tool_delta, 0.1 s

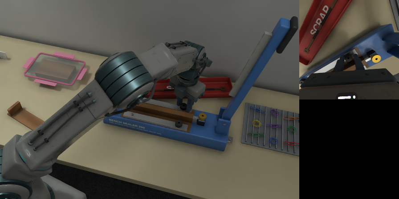R 135 866 744, 1 100 0, 73 -1 -68, 30. Base. Camera 951, 1 75 66, 100 -2 0

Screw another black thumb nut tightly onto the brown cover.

R500500499500500501470
